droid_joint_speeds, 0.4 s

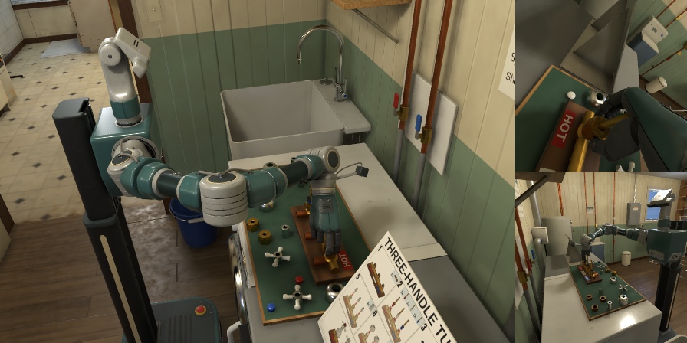R joints 107 49 -114 91 -104 106 -45, 548 -335 97, 0 1 -100, -14 -99 -1, 27, tips 13 25 124, 23 68 125, 5 66 124, -10 42 57, -22 41 51. Torso joints 638. Base. Camera 295 -1163 903, 8 83 -55, 99 -13 -6

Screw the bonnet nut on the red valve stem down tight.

[-0.04, -0.38, -0.27, -1.02, 1.14, 0.27, 1.38, 0.87, 0.000, 0.000, 0.000, 0.000, 0.000, 0.000, 0.000, 0.000, 0.000, 0.000, 0.000, 0.000, 0.000, 0.000, 0.000, 0.002, 0.000, 0.000, 0.000]
